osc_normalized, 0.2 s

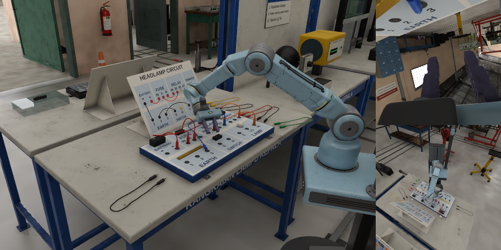R 570 87 82, -48 68 -55, -81 -58 0, 32. Base. Camera 335 1231 666, 24 -87 -43, -96 -27 0

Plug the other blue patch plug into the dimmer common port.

[0.045, -0.050, -0.011, -0.013, 0.000, -0.356, 0.10, 0.000, 0.000, 0.000]
